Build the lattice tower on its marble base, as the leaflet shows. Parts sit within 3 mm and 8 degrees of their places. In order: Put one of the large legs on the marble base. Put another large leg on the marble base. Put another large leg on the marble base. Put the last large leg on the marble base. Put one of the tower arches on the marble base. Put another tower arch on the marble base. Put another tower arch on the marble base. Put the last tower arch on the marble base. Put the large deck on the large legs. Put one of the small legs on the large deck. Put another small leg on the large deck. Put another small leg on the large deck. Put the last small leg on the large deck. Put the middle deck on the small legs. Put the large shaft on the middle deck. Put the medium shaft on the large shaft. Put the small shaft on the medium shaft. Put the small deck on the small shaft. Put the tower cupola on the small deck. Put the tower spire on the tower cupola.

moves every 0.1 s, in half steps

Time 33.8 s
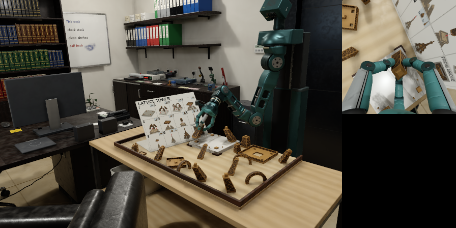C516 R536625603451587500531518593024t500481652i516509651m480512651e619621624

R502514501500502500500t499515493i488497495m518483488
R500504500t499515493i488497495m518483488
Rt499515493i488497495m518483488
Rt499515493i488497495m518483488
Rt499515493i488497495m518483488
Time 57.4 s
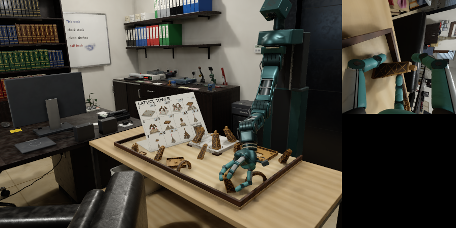C516 R548638476432550446431433526067t500458652i536521653m464521653e609593568

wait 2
Rt500502500i497498500m503498500
Rt500505500i495497500m505497500
hold
Rt500505500i495497500m505497500
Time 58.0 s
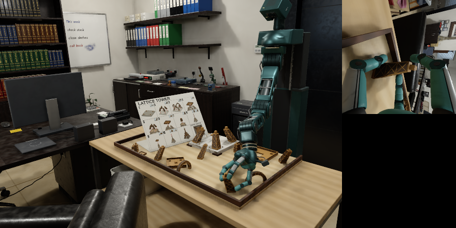C516 R548638476432550446431433526058t500462652i532519653m468519653e609593568

Rt500505500i495497500m505497500
Rt500505500i495497500m505497500
Rt500505500i499500500m501500500
Rt500502500
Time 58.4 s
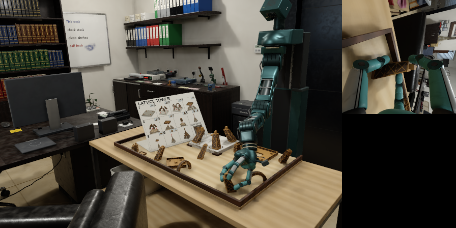C516 R548638476432550446431433526051t500467652i529517653m470517653e609593568

Rt500505499i491495497m510494497
Rt500510496i482490493m519489493
Rt500516494i477487490m524486489
R500498500t500513495
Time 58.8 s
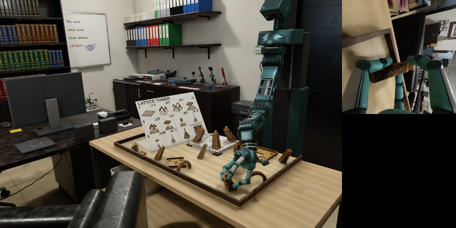C516 R548637476432549446431432526038t500476650i526515652m475515652e609592568

R501496503t500507497m519489491
R501490503t500503499
R501482503i483491493m519489491
R502478501t500503499i486493494
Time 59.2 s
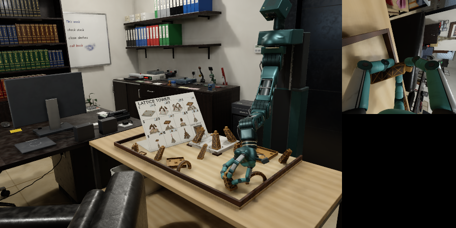C516 R548635476432550446431433526030t500479649i519511649m476514651e609593569

R500476500i490495496m519489491
R500480500t500509497i491496497m517490492
R500486500t500510497i492496498m516490493
R500492500m516490493
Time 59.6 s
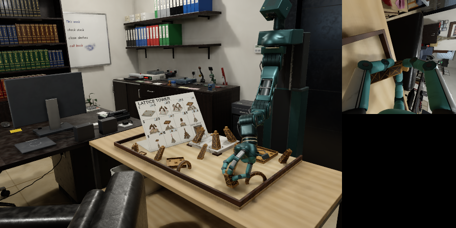C516 R548631476432550446431433526024t500479649i515509649m480511650e609593569

Ri492496497m516489492
Ri492496496m516489491
Ri492496496m516488491
R500498500m516488491
R500492500m516488491
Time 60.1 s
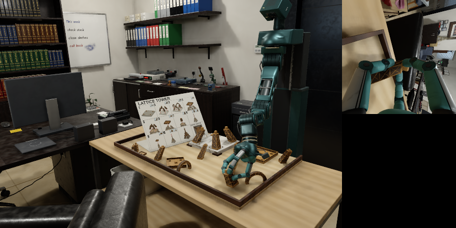C516 R548630476432550446431433526024t500479650i515509649m480512651e609593569

R500482500m515487491e501482498
R500470500m515487491e501466498
R500460500m515487491e501456498
R502454501t499509496m515486491e501456498
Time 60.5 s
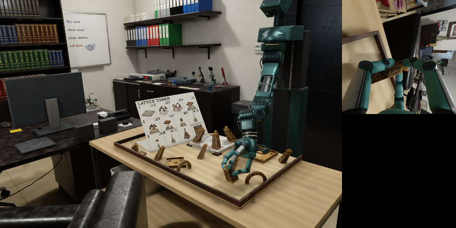C516 R548624476432550446431433526024t500479650i515509649m480512651e609587569

R500444500t499509496i493496497m515486491e501454498
R500448500t499509496m515486491e501456498
R500454500t499509496m514485491e500458500
R500460500t499510496m515485491e500458500
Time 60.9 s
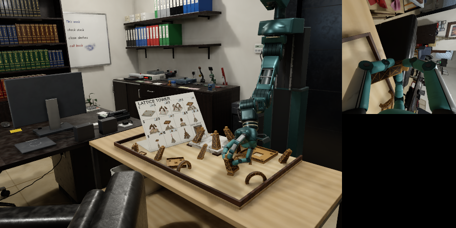C516 R548613476432550446431433526024t500479650i515509649m480511651e609577568

R500458500t499510495m515485490e500458500
R500456500t499510495i494496497m515485490e500458500
R500456500t499510495m515484490e500458500
R500458500t499510495m515484490e500458500
